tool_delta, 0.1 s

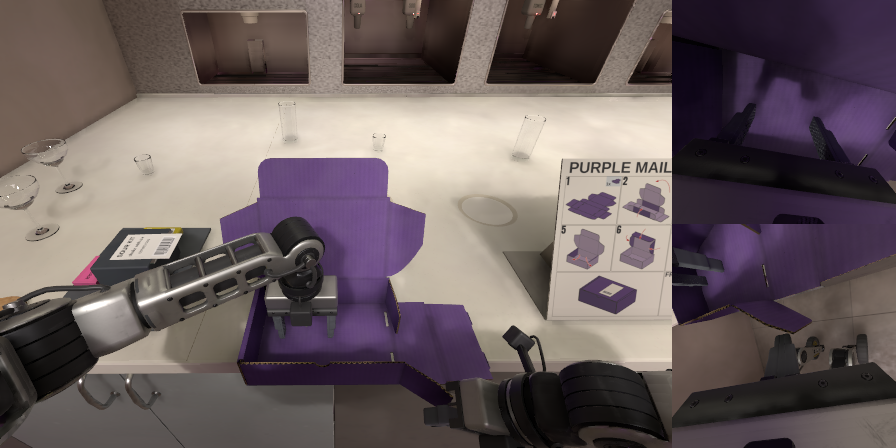R 136 471 172, -53 81 25, 84 54 3, 0. L -53 495 323, 0 100 1, 100 0 2, 76. Base. Head -1 38. Camera 510, 0 62 79, 100 0 0

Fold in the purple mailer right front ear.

R502501502500500500500 L500500514500500500500 B500500500
